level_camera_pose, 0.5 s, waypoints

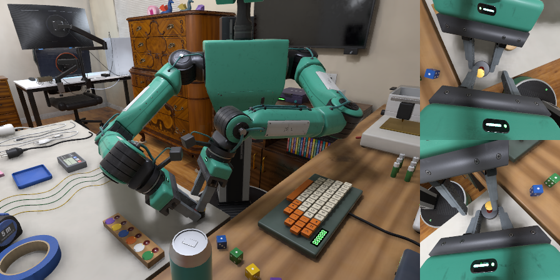R -49 392 497, 65 74 17, 25 1 -97, 39. L -36 377 522, -41 91 -10, -25 0 97, 56. Camera 1189, -1 39 92, 100 2 0
R488598374565574517525501403039 L491594380459591490475500597056

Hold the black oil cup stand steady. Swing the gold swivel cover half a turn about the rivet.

R488598374565574517525501403031 L493593379459591490475500597056
